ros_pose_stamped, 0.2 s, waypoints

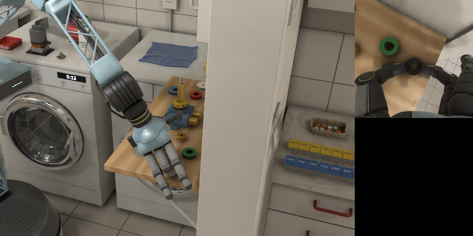R 950 1 978, 44 24 -86, 57 -82 7, 36, tips 0 -31 157, 30 116 163, 0 27 160, -30 109 170. Base. Camera 1459 -909 1799, -41 74 -53, 87 50 2
pose: {position: {x: 0.9504, y: 0.0009, z: 0.9776}, orientation: {x: -0.918, y: -0.297, z: -0.257, w: 0.047}}
gripper: {position: 0.0356}
thumb: {thumb_x: 0.0000, thumb_y: -0.0314, thumb_z: 0.1572}
index: {index_x: 0.0303, index_y: 0.1163, index_z: 0.1635}
middle: {middle_x: 0.0000, middle_y: 0.0275, middle_z: 0.1599}
ring: {ring_x: -0.0303, ring_y: 0.1089, ring_z: 0.1696}
base: {forward: 0.0000, left: 0.0000, turn_left: 0.000}

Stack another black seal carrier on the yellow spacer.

pose: {position: {x: 0.9496, y: 0.0021, z: 0.9865}, orientation: {x: -0.918, y: -0.297, z: -0.257, w: 0.046}}
gripper: {position: 0.0206}
thumb: {thumb_x: 0.0000, thumb_y: -0.0255, thumb_z: 0.1552}
index: {index_x: 0.0303, index_y: 0.1084, index_z: 0.1689}
middle: {middle_x: 0.0000, middle_y: 0.0170, middle_z: 0.1559}
ring: {ring_x: -0.0303, ring_y: 0.1101, ring_z: 0.1689}
